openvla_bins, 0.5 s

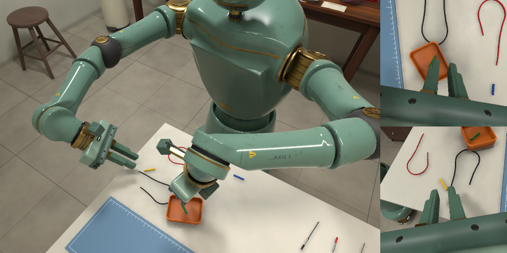R -154 90 700, 76 48 43, -13 76 -63, 16. L -3 149 618, -18 49 85, 70 -54 46, 16. Camera 639, 0 -64 -77

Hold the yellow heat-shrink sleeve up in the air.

158 141 140 128 129 129 38 128 128 128 128 128 128 36
